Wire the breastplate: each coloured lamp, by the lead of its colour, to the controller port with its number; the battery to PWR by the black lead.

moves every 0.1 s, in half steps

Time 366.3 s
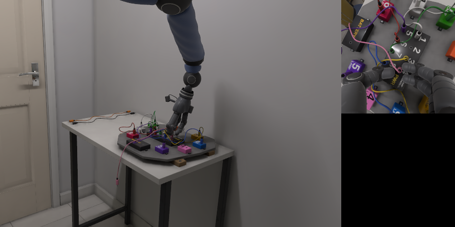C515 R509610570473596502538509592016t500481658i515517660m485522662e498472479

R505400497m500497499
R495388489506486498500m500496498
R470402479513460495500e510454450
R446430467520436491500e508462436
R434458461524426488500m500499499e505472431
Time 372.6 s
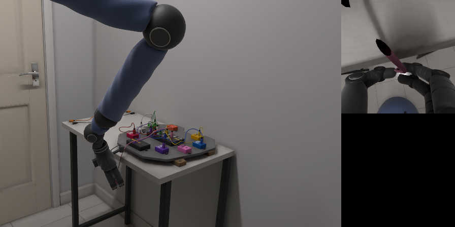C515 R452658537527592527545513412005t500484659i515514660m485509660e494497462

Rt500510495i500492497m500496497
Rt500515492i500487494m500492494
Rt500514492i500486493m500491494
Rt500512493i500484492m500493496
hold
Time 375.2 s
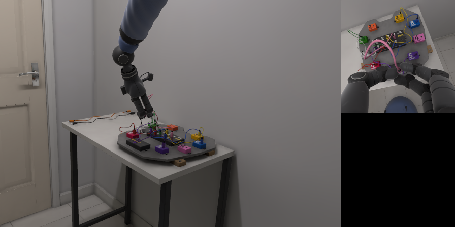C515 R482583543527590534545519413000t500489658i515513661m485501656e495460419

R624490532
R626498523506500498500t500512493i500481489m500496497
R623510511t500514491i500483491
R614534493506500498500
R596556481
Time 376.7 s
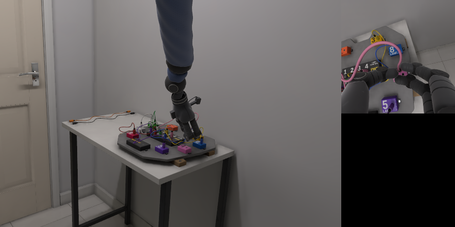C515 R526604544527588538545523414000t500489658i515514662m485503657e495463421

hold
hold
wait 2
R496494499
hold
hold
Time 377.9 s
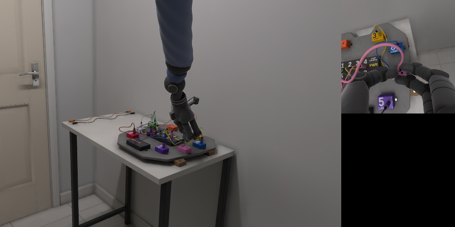C515 R524605543526589537555518418000t500489658i515514662m485503657e495463421

R490506494490478492500
R490506494490478492500
R490514494492482494500
R492520494495490497500
R495522495498496499500
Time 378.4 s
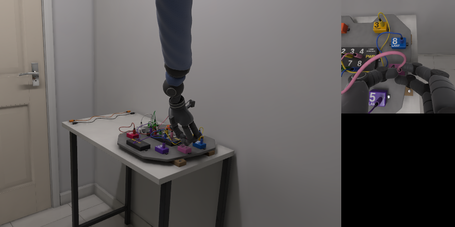C515 R523609542525590534567509426000t500489658i515514662m485503657e496464423

R496516499
R496512499
R497510497
R498508499
R498506499
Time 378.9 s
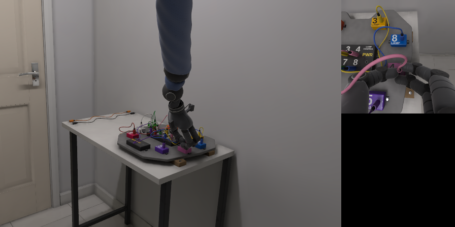C515 R523613542525590534567509426000t500489658i515514662m485503657e496465425

R498506499
R498508499t500508495i500487494m500498499
Rt500509494i500486493m500497498
Rt500511494i500485493m500496498
Rt500512493i500484492m500496498
Rt500513492i500483491m500495497
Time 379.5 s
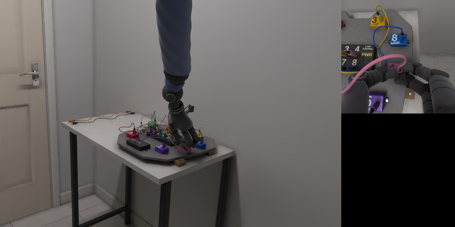C515 R523614542526590535567509426000t500490658i515514662m485501656e497465426

Rt500516489i500480489m500493495
R497504497t500522484i500475485m500488492
R497508497t500523483i500474484
R497510497m500488492
R499510496
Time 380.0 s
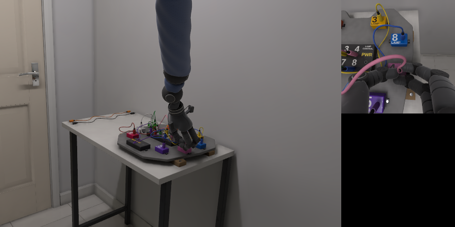C515 R522614542526590535567509426000t500491657i515513661m485499656e497466426

R498512494
R498512494
R497508495
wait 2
R498510494493500504500
R498512492488500509500
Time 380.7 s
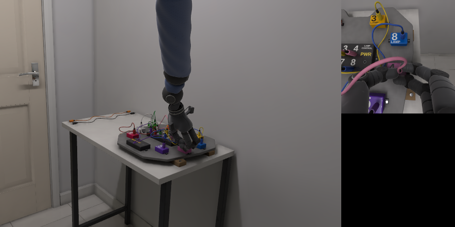C515 R523615542525591534567509426000t500490657i515513661m485499656e497466427

R498514492486500510500
R498516492487500507500
R497518490487500507500e507502533
R496520491489502507500
hold
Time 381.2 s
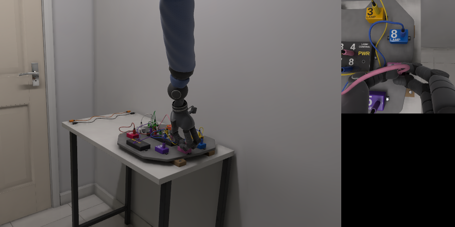C515 R523616542518595525566507426000t500491656i515513659m485499655e498466434

R495518489494500502500
hold
hold
R495520487500500500500
R494524485
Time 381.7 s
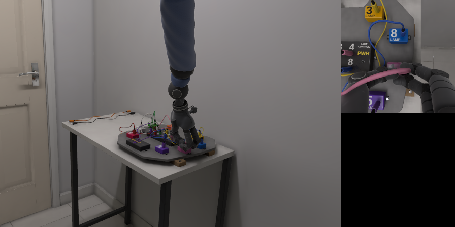C515 R523616542518595524567507426000t500491656i515513659m485499655e498466434

R494528485
R494530485
R494530485
hold
hold
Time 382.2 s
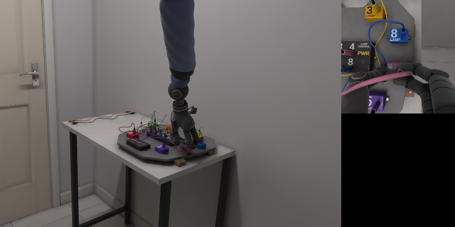C515 R523616542517595524567507426000t500491655i515512659m485499654e498466435

R496518491500500500500
R497506497
R498498499
R497492497
R497492497
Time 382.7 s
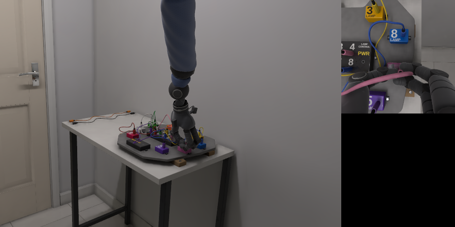C515 R523616542517596524567507426000t500491656i515512660m485499655e498466434

R497492497
hold
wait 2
Rt500519486i500477486m500491494
Rt500508494i500488492m500502499
Rt500495500i500500497m500514503
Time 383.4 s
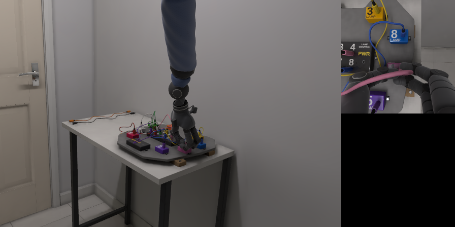C515 R523615542517595524567507426000t500491657i515512661m485500656e498466434

Rt500490502i500505499m500517504
Rt500489502i500505498
Rt500491502i500505499m500511504
Rt500497501m500508503
Ri500501500m500507503
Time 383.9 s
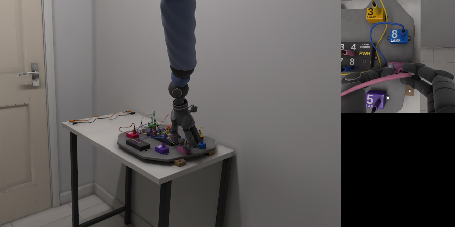C515 R523615542517595524567507426014t500480658i515518660m485515658e498466433

Rt500502500i500499500m500507503
Rt500501500
Ri500499501m500506504
Rm500506504
hold
R497490495i500499500m500506504
R495470489
R490444476m500504503
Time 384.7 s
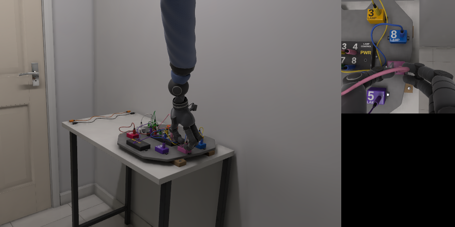C515 R522611541517596524567507426016t500481659i515518660m485522662e498465431

R480416456m500497499
R468400442m500495498
R457396445497502505500m500495497
R439414481496504509500
R416444534493504512500
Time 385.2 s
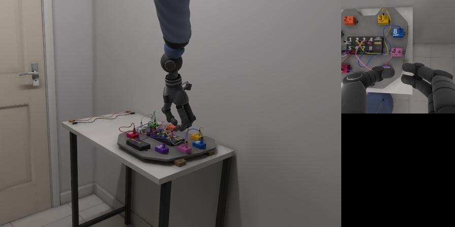C515 R511588531515596523565508425014t500481659i515517660m485518660e493459412

R399472574491504513500e527500586
R393488588491504513500
R392494586491506513500
R389496581491506513500
R390494578491506513500e516506624
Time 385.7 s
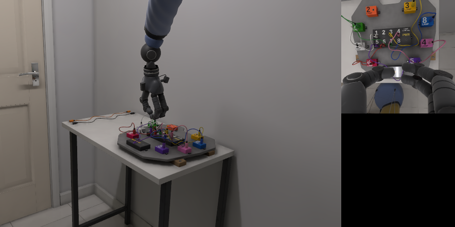C515 R487586550506598516561509421014t500481659i515517660m485517660e499460437

R391494580490506515500e511506629
R391494582490506515500e505506631
R391496582490506515500e499512629
R393496582489506513500e494508626
R393496582489508513500e487510625
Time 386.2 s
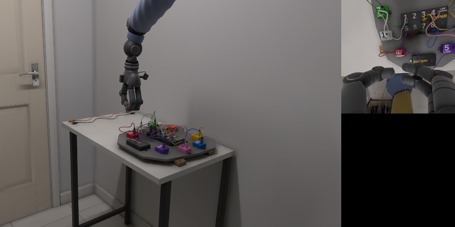C515 R457586573494600506555508417014t500481659i515517660m485517660e500461471

R393496582490508515500e480512627
R393496580490506515500
R395496579489506513500
R395496579489508513500
R393496580487508514500e457518619
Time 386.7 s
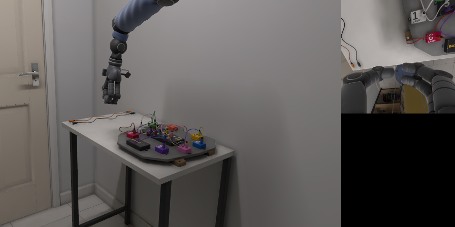C515 R429586595481598496548506412014t500481659i515517660m485517660e493465504

R393498580489506513500e452516616
R393496582489506513500
R395496579489506513500
R395502579490506511500
R395514579490506511500
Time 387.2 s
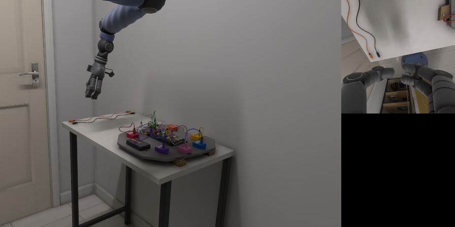C515 R402586616470595487542501409014t500481659i515517660m485517660e479470533

R401534573490506511500
R411558569490506509500
R426580557492506508500
R441600544494504508500e427564561
R460606529495504505500
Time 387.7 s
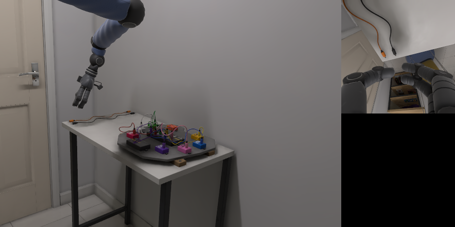C515 R382605631461590480539496408014t500481659i515517660m485517660e459484555

R472600520497504505500
R484580510499502502500
R491554504
R495528503
hold
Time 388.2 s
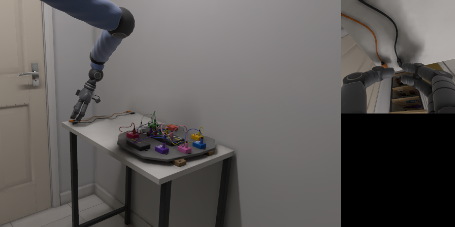C515 R379621634459589478538495408014t500481659i515517660m485517660e449495560

R498500499
hold
hold
hold
R498504499500502500500
R499512496
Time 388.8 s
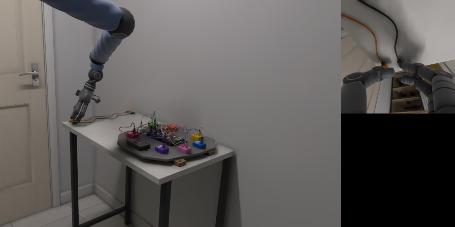C515 R379622634460589479537495407014t500481659i515517660m485517660e449495560

R499518496500502500500
R499518496
R499514496
R499510496
hold
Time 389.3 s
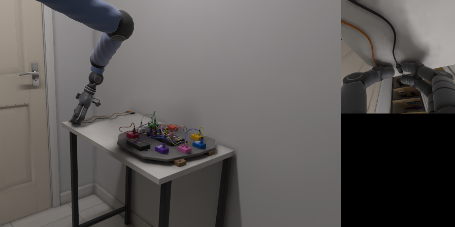C515 R379626633459589479536495407014t500481659i515517659m485517660e448498560

hold
Rt500504500i500496501m500495500
hold
R498504499t500504500m500495500
Rt500504500i500496501m500495500
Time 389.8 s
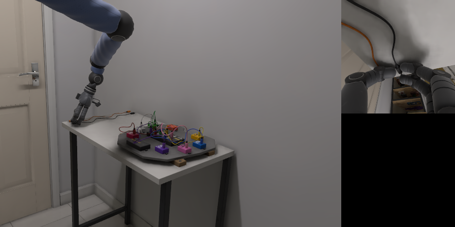C515 R379626633459589480536495407006t500485659i515514659m485513660e448498560

Rt500504500m500495500
Rt500499500i500501502m500495500
Rt500501498i500501501m500500499
Rt500503497i500499500m500500498
Rt500506497i500496500m500497498
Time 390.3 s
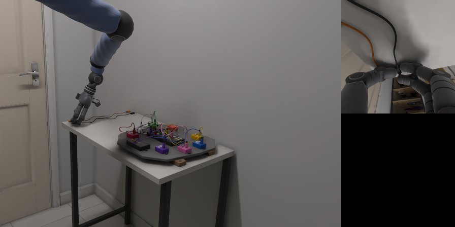C515 R379626633460589480536495407003t500486658i515514658m485509659e448498560

Rt500506497i500495499
Ri500495500
hold
hold
R494492493503500497500
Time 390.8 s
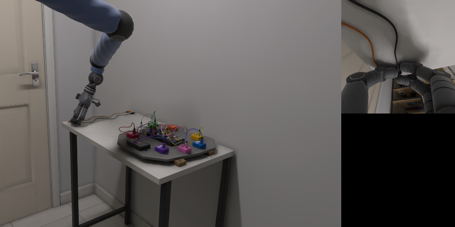C515 R379626633460589480536495407000t500487658i515514658m485506658e448498560

R489482488508500492500
R475480476518500483500t500505498i500494498m500501500
R462484466528500472500t500504498i500495498m500501501
R458490459535500466500i500495497
R457494462536500464500
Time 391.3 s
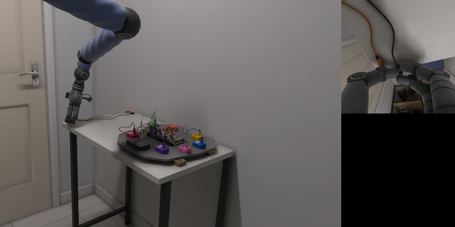C515 R374624629474596494536504407000t500488658i515513660m485506658e456495554

R462506465536500464500i500494497
R463518468536500464500
R473532476534500464500
R481540484530500465500
R489538488522500474500t500504498i500493496
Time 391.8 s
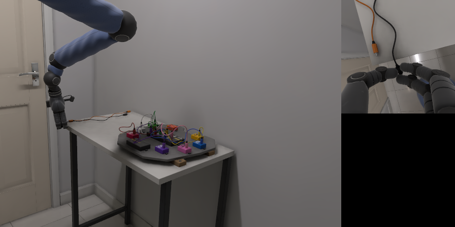C515 R367628622505597524540520411000t500488658i515513660m485506659e450499557

R494528491514500482500m500499500
R497514497t500503498m500500501
Rt500502499i500494497m500501501
Rm500502501
hold
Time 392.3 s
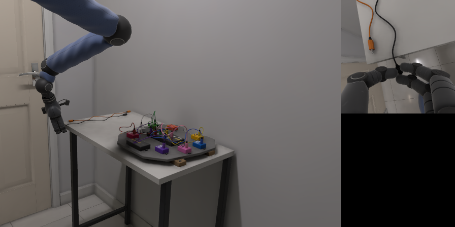C515 R366633621515593532542523413000t500488658i515513660m485506659e446502559

hold
hold
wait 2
R498500499
hold
hold
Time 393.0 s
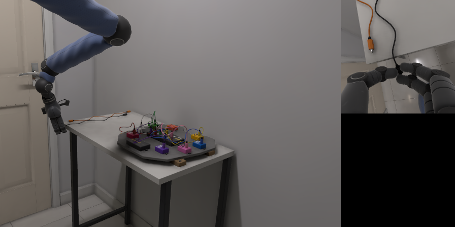C515 R366634621515593532543523413000t500488658i515513660m485507659e446503559

hold
Rt500501499i500497498
Rt500499500i500499500m500499500
Rt500498500i500502500m500502500
Rt500497500i500503500m500503500
Rt500496500i500505500m500505500
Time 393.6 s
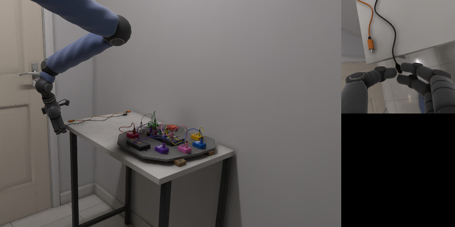C515 R366634621515593532543523413004t500485659i515515660m485508659e446502559

Rt500495500m500508501
Ri500502500m500508501
Rt500498500
hold
hold
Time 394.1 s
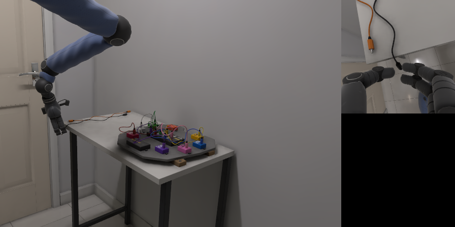C515 R366634621515593532543523413013t500481659i515518660m485517660e446502559

hold
hold
R499496498491496506500e512486497
R499494496481490515500
R501492496472486526500
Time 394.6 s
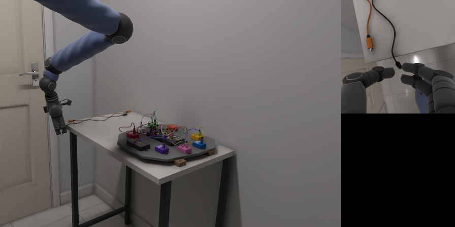C515 R366633621510596527544520413014t500481659i515518660m485517660e448500559

R500492494464482534500
R499490496461480539500
R498490494463480539500
R499490496471486532500
R499494498481490522500
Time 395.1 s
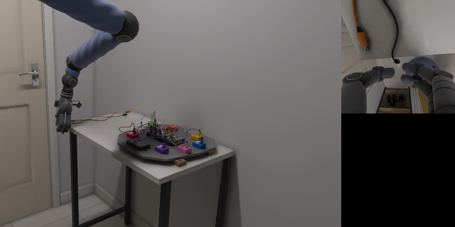C515 R366632618479598497553509416014t500481659i515518660m485517660e454498554

R498496499488494511500
hold
hold
hold
R499498498
hold
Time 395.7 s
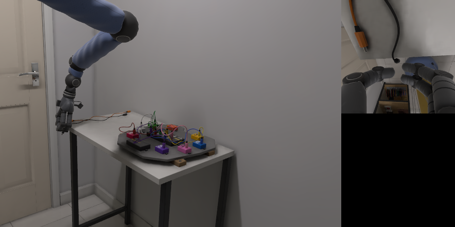C515 R365632618474596491555507417014t500481659i515518660m485517660e454498555

hold
hold
R502508508501500498500
R504516515503500497500
R504516515
R501510510
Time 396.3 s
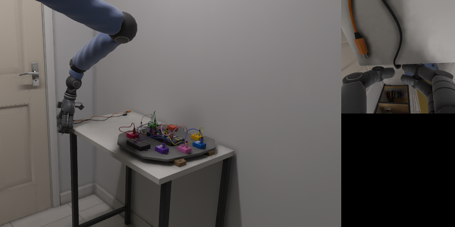C515 R367635621475596492555508417014t500481659i515518660m485517660e452499556

R500504506
hold
hold
Rt500505500i500496500m500496500
Rt500506500i500495500m500495500
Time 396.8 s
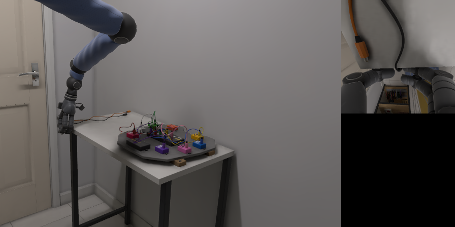C515 R367635621475596492555508417012t500482659i515517660m485517660e452500556

Ri500495500
Rt500504500i500495500m500495500
Rt500498500i500500499m500495500
Rm500495500
Rt500502498i500497498m500499499
